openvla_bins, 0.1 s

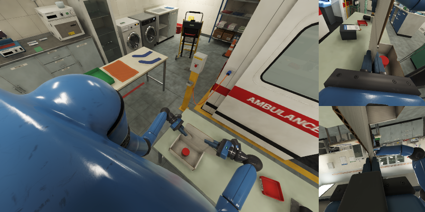R 300 217 668, -71 -28 64, -65 60 -46, 7. L 199 206 789, 70 71 -11, -67 59 -44, 9. Base. Camera 920, 0 -60 -80

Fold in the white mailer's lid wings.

128 128 128 128 128 128 73 128 128 128 128 128 128 20 128 128 128
